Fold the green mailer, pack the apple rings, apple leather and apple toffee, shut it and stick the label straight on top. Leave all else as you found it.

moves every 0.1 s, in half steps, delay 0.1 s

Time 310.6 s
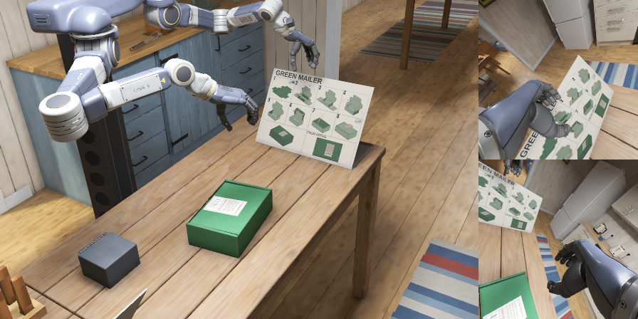C530 R493653567520598506593479530047t515516624i521577625m504578626r487578621l472580609e393617513 L556657684496598483408490463057t515490625i521417625m504417625r487417621l473414609e481626736

L570510560490462528500
L566510557492464527500
L560510554494468526500
L540506540496476518500
L515502519
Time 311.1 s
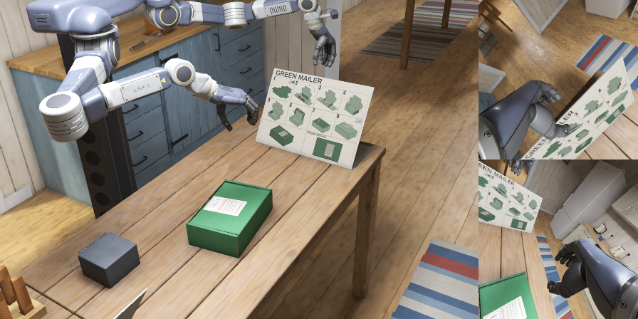C530 R493653567520598506593479530047t515516624i521577625m504578626r487578621l472580609e393617513 L573660698477593471430464438057t515489625i521417625m504417625r487417621l473414609e494617723

hold
hold
hold
hold
L492522490
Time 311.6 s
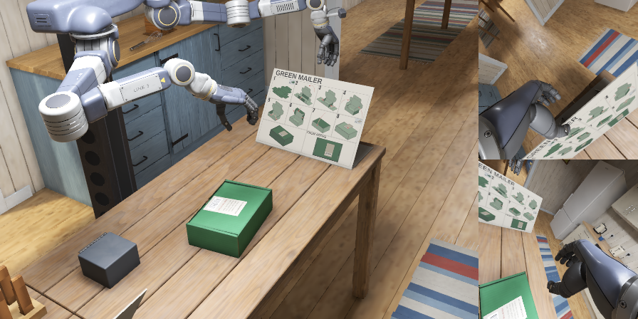C530 R493653567520598506593479530047t515516624i521577625m504578626r487578621l472580609e393617513 L574660699477593471432463436057t515490625i521417625m504417625r487417621l473414609e494617723

L485542481
L482548480e492524502
L483544482
L484540484
L485536485
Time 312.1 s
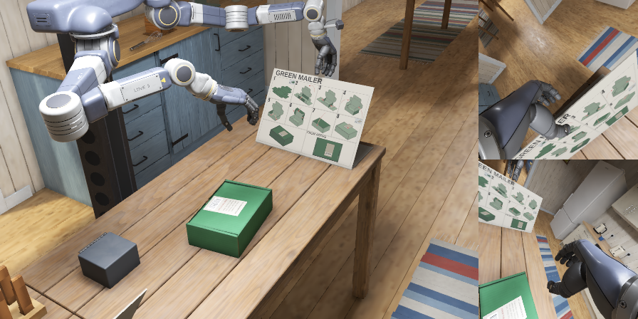C530 R493653567520598506593479530047t515516624i521577625m504578626r487578621l472580609e393617513 L571670695477593471432463436057t515489625i521417625m504417625r487417621l473414609e492622724

L485534485
L487530484
L491516491
L496504497498500501500
hold
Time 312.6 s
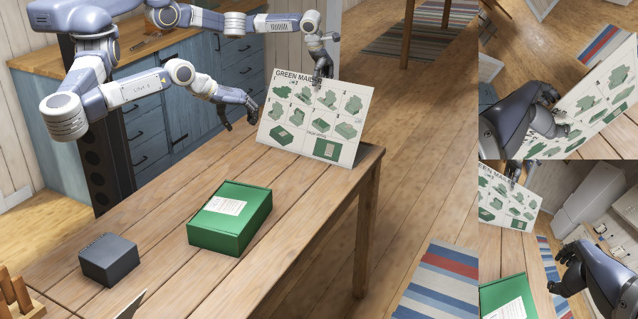C530 R493653567520598506593479530047t515516624i521577625m504578626r487578621l472580609e393617513 L568678691477593471432463436057t515490625i521417625m504417625r487417621l473414609e490628723

L497498499
Lt500496500i500504500m500504500r500504500l500504500
Lt500495500i500505500m500505500r500505500
Li500505500m500505500r500505500l500504500
Lt500496500i500505500m500505500r500505500l500504500
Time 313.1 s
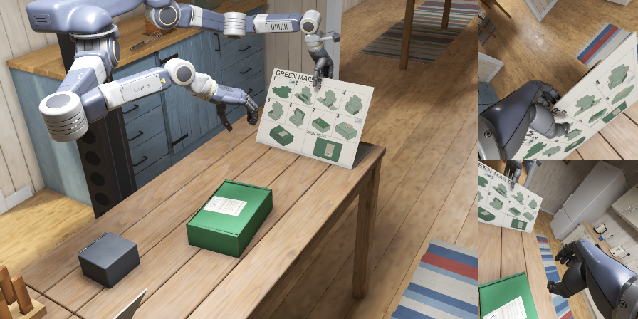C530 R493653567520598506593479530047t515516624i521577625m504578626r487578621l472580609e393617513 L568678691477593470432463436049t515485625i521422625m504422625r487421621l473418609e490628723

Lt500496500i500505500m500505500r500505500l500504500
Lt500496500i500505500m500505500r500505500l500504500
Lt500496500i500505500m500505500r500505500l500504500
Lt500495500i500505500m500504500r500505500l500504500
Lt500495500i500505500m500505500r500505500l500504500
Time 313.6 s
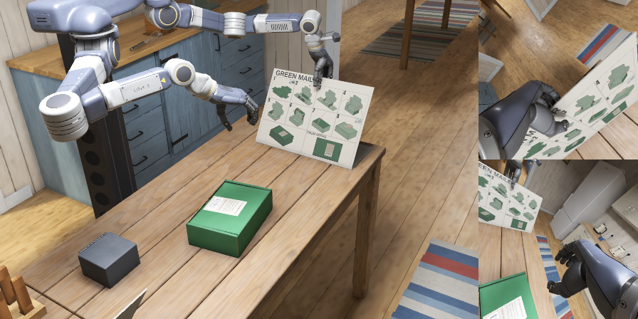C530 R493653567520598506593479530047t515516624i521577625m504578626r487578621l472580609e393617513 L568678691477593470432463436035t515479625i521430625m504429625r487429621l473425609e490628723

Lt500495500i500505500m500504500r500505500l500504500
Lt500495500i500505500m500504500r500505500l500504500
Lt500495500i500505500m500504500r500505500l500504500
Lt500494500i500505500m500504500r500505500l500505500
Lt500494500i500505500m500505500r500505500l500505500
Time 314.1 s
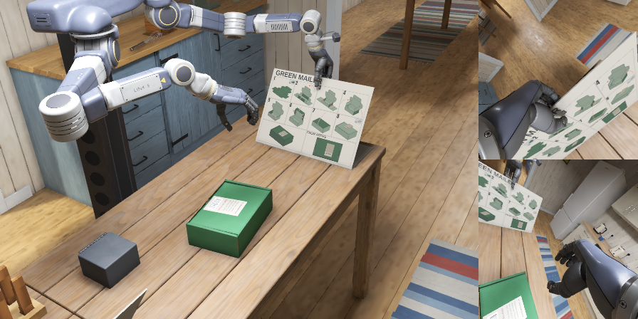C530 R493653567520598506593479530047t515516624i521577625m504578626r487578621l472580609e393617513 L568678691477593470432463436021t515473625i521437625m504435625r487436622l473431609e490628723

Lt500495500i500505500m500505500r500505500l500505500
Lt500494500i500506500m500505500r500505500l500505500
Lt500494500i500506500m500505500r500505500l500505500
Lt500494500i500506500m500505500r500505500l500505500
Lt500494499i500503499m500505500r500505500l500505500
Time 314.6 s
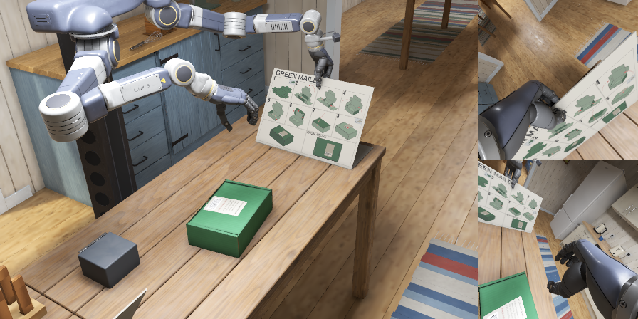C530 R493653567520598506593479530047t515516624i521577625m504578626r487578621l472580609e393617513 L568678691477593470432463436003t515463625i521445626m504444625r487445622l473440609e490628723

Lt500494499i500501499m500505500l500505500
Lt500492497i499506498m500501499r500505500l500509500
Lt502478491i499515495m500503497
Lt504466482i498523490m501507495
Lt505463479i498524488m501509495r502507497
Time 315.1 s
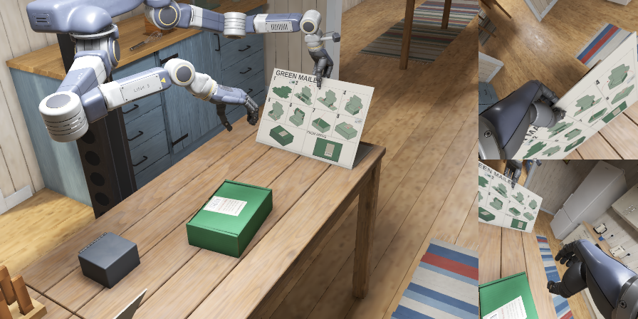C530 R493653567520598506593479530047t515516624i521577625m504578626r487578621l472580609e393617513 L568678691477593470432463436000t516459624i522446626m504447624r487450622l473450610e490628723

Lt504464480i497524488m501508496
Lt504465480r502507496
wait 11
Lm500507497
hold
hold
hold
hold
L496496497
L489490488
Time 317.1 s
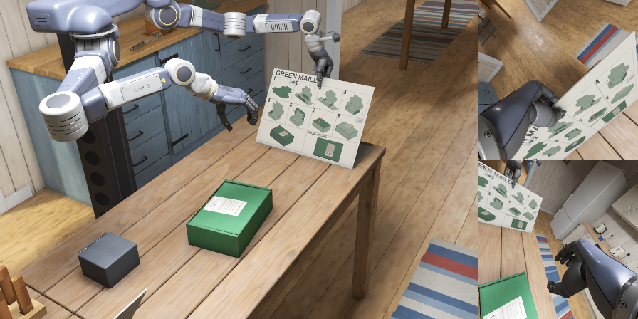C530 R493653567520598506593479530047t515516624i521577625m504578626r487578621l472580609e393617513 L568678691477593470432463437000t516459624i521446626m504448624r488450622l473450609e490628723

L480484477
L475482471
L474480469
L472478465e503494501
L472472465e504490500
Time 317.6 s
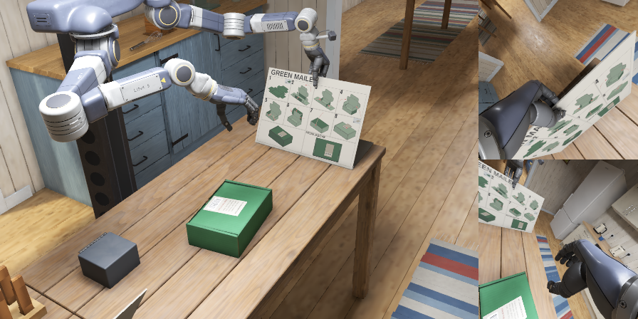C530 R493653567520598506593479530047t515516624i521577625m504578626r487578621l472580609e393617513 L562674683477593470432463436000t516459624i521446626m504448624r488451621l473450609e490628724

L477460474e508484498
L486446483m500505497
L492434493
L496432497
L497456499
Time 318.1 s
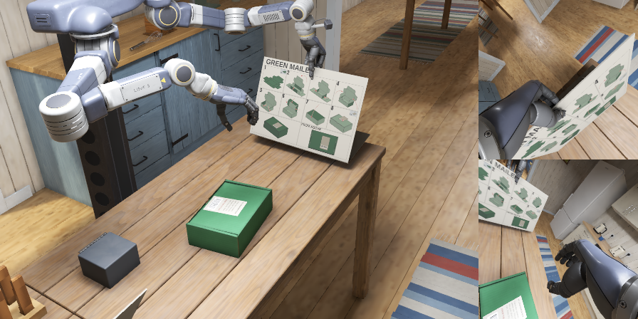C530 R493653567520598506593479530047t515516624i521577625m504578626r487578621l472580609e393617513 L559660679477593470432463436000t516459624i521446626m504448624r488452621l473450609e492622724

hold
hold
Lt502465481i498525487m500505498r500504498
L496498502500502500500
L485498502500508500500
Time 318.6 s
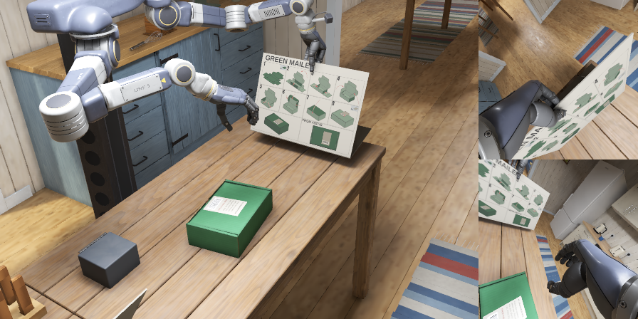C530 R493653567520598506593479530047t515516624i521577625m504578626r487578621l472580609e393617513 L559658679477593470432463437000t518458624i521446626m504448624r487452621l473450609e492622724

L473496501500514500500
L464496501500520500500t500466481i498526487r501505498
L460498502498526501500e481506524
L454498500498528501500e477506529
L452496499498530501500
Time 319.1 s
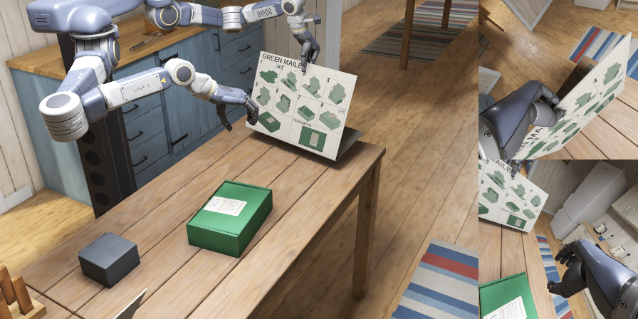C530 R493653567520598506593479530047t515516624i521577625m504578626r487578621l472580609e393617513 L550658679472593475421463452000t518458624i521446626m504448624r487452621l473450609e487624730

L452496499498530501500
L452498499500530500500
L450498500500530500500
L450498500498530501500
L450496500498532501500e475506521
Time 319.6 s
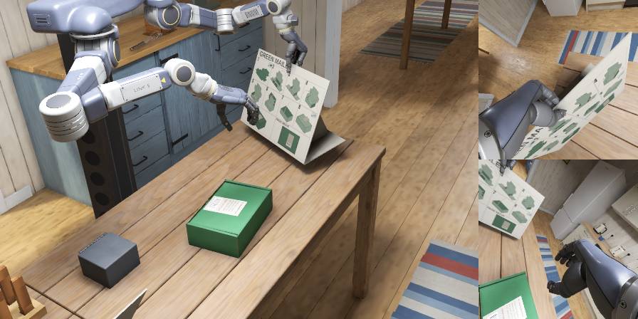C530 R493653567520598506593479530047t515516624i521577625m504578626r487578621l472580609e393617513 L537658679466593484410463476000t518458624i521446626m504448624r487453621l473450609e480628736

L450498500498532501500t499466481m501504498e475504521
L452498499498530501500
L452498499498530501500
L450500500500530500500
L450502500500530500500
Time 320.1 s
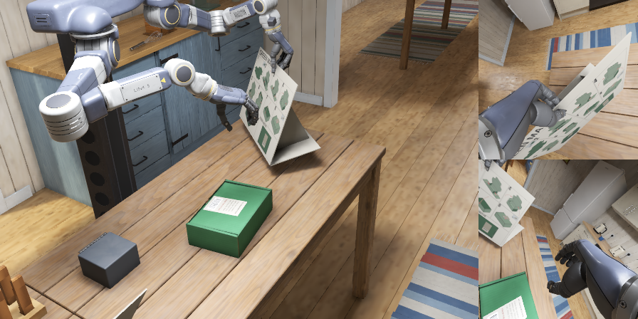C530 R493653567520598506593479530047t515516624i521577625m504578626r487578621l472580609e393617513 L523659680463593494407463504000t517458624i521446626m504448624r487452621l473450609e472631742

L449504499498530501500t498466481r502506497
L449504499498530501500e474508515
L450506500500530500500
L450504500500532500500
L450506500498532501500
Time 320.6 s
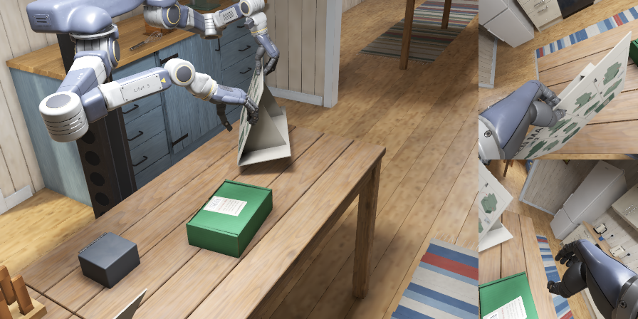C530 R493653567520598506593479530047t515516624i521577625m504578626r487578621l472580609e393617513 L510660680463593504412463531000t517458624i521446626m504448624r488453621l473450609e464634745

L449506499499530503500
L449506499501530502500
L452506499500530500500t497467481i497527486r501505497
L454504500498528501500e474506510
L454504500498526501500e475502509
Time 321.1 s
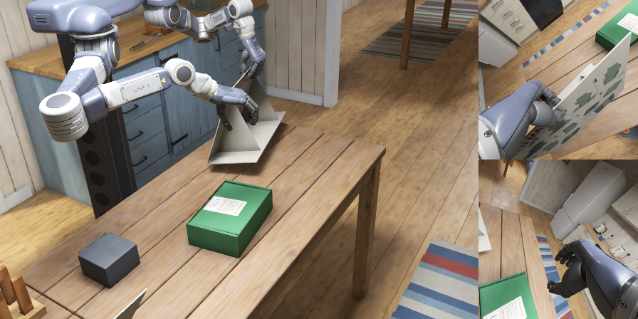C530 R493653567520598506593479530047t515516624i521577625m504578626r487578621l472580609e393617513 L497663680465593514425463555000t517459624i521446626m504448624r488453621l473450609e456637748

L459504500500524500500
L466504501500520500500
L470502500499518503500
L475502500499514503500
L484500500500508500500
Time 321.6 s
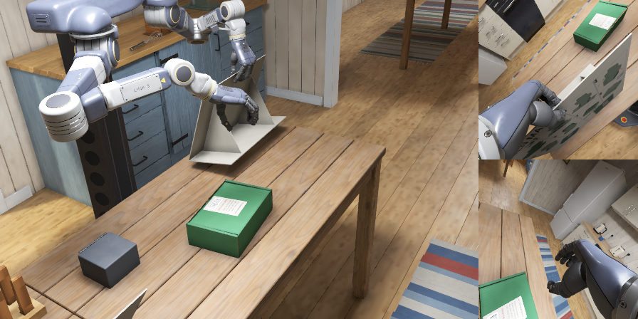C530 R493653567520598506593479530047t515516624i521577625m504578626r487578621l472580609e393617513 L489664681468593520436463568000t517459624i521446626m504448624r488452621l473450609e451639749

hold
hold
Lt496467481
L500500500
L497514499
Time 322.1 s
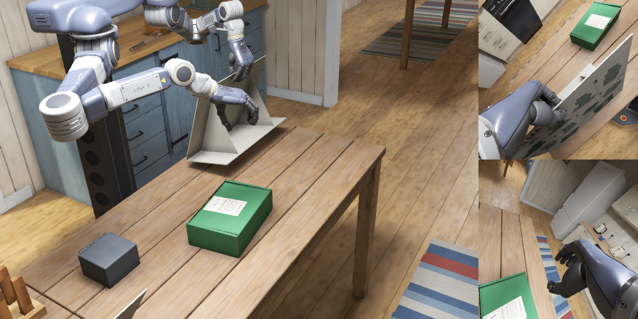C530 R493653567520598506593479530047t515516624i521577625m504578626r487578621l472580609e393617513 L488664681468593520437464569000t517459624i521446626m504448624r488452621l473450609e451639749

L499530498m500503499
L503534496504500503500
L510530492505500504500
L517524489504500507500
L522520486506500511500
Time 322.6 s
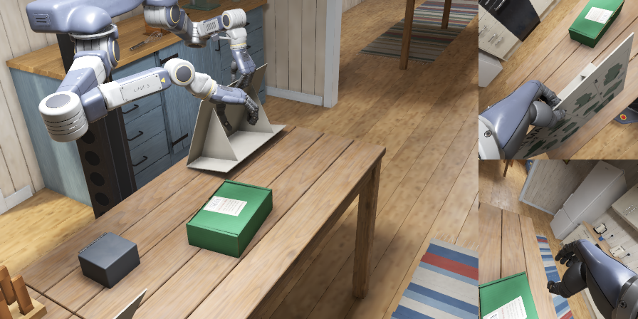C530 R493653567520598506593479530047t515516624i521577625m504578626r487578621l472580609e393617513 L490673679465591522438460568000t517459624i521446626m504448624r488452621l473450609e452642746

L521516484508500510500
L521514484507500508500
L519512485507500508500
L517512486507500508500
L517512489507500508500
